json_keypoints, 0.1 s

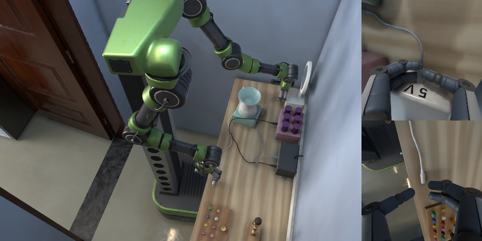R 192 -226 880, 24 -5 -97, 95 -19 24, 24, tips 0 -21 129, 12 20 130, -12 20 131. L 542 317 847, -7 -25 -97, 10 96 -25, 2, tips 0 7 123, 12 -10 130, -12 -13 130. Base. Camera 282 -830 2318, -17 53 -83, 98 16 -10
{"right": {"points": [163.5, -220.7, 996.1, 171.3, -222.4, 874.4, 212.9, -230.4, 885.0], "thumb": [0.0, -21.1, 129.4], "index": [11.5, 19.7, 130.5], "middle": [-11.5, 19.7, 130.7]}, "left": {"points": [550.5, 347.0, 963.2, 543.5, 327.7, 844.4, 541.2, 306.6, 850.0], "thumb": [0.0, 7.4, 122.8], "index": [11.5, -10.2, 130.0], "middle": [-11.5, -13.1, 130.0]}, "base": [0.0, 0.0, 0.000]}

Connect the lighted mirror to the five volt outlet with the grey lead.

{"right": {"points": [164.5, -220.9, 996.0, 171.9, -222.5, 874.2, 213.8, -230.6, 884.8], "thumb": [0.0, -20.9, 129.3], "index": [11.5, 20.1, 130.7], "middle": [-11.5, 20.3, 130.7]}, "left": {"points": [562.5, 345.3, 966.4, 556.1, 325.1, 847.8, 553.9, 305.9, 852.9], "thumb": [0.0, -6.5, 113.7], "index": [11.5, 6.2, 119.4], "middle": [-11.5, 3.5, 119.1]}, "base": [0.1, 0.0, 0.000]}
